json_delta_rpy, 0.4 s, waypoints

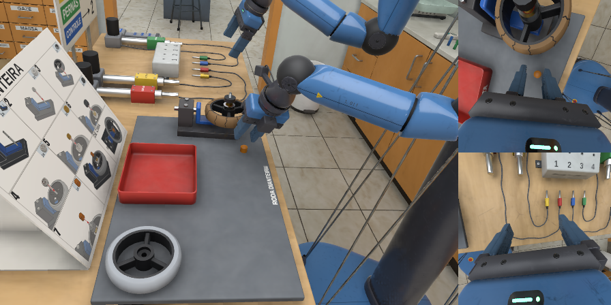R 474 -430 162, 40 -22 -89, 10 -96 28, 94. L 463 -67 64, 28 -38 -88, -96 -14 -25, 34. Camera 617 651 532, -13 -80 -59, -99 9 10

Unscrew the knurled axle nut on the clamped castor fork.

{"right": {"position": {"x": 0.0, "y": 0.1, "z": 0.0}}, "left": {"position": {"x": 0.8, "y": -3.2, "z": 21.3}, "rotation": {"roll": 18.0, "pitch": -7.1, "yaw": -40.7}}}
